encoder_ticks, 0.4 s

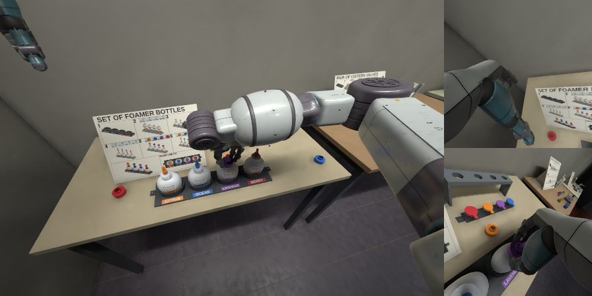R joints 114 39 -97 124 63 -115 147, 602 -143 125, 1 1 -100, 43 -90 0, 40, tips 22 29 153, 34 90 154, 9 90 155. L joints -5 131 51 107 91 -83 79, 699 300 502, -2 0 -100, -85 -52 1, 119, tips 21 14 152, 30 -130 154, 6 -130 154. Torso joints 444. Base. Head -14 44. Camera 213 -20 584, 70 -18 -69, -25 -97 0
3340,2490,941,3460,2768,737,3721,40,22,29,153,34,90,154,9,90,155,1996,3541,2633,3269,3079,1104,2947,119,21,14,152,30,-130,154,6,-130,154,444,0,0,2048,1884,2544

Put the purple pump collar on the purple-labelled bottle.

3396,2460,890,3422,2868,743,3836,40,22,28,153,34,91,154,9,91,155,2000,3541,2636,3266,3081,1102,2945,119,21,14,152,30,-130,154,6,-130,154,441,0,0,2048,1885,2544
